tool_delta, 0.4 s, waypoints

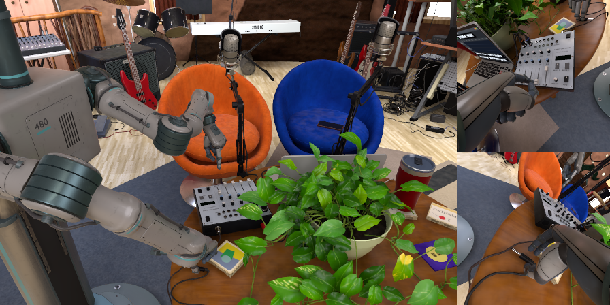R -86 769 619, 3 100 0, 19 0 98, 27, tips 15 27 122, 24 68 123, 6 69 123, -8 31 79, -18 32 70. L -76 667 1039, -27 96 9, -78 -27 57, 0, tips 32 -78 95, 29 -110 116, 6 -29 74, -8 -26 69, -19 -29 64. Camera 797, 0 53 85, 100 0 0

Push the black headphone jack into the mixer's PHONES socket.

R501502518500500501499t500500500i499500501m500500500r500500500l500500500 L500500500t500500500i500500500m500500500r500500500l500500500
